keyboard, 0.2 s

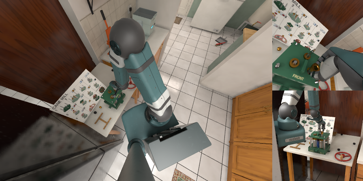R -183 718 363, -1 100 1, -74 -2 67, 15, tips 14 26 124, 15 66 125, 6 45 63. Base. Camera 929, 0 90 44, 100 0 0

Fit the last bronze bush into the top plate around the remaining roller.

> a1 f1 x15
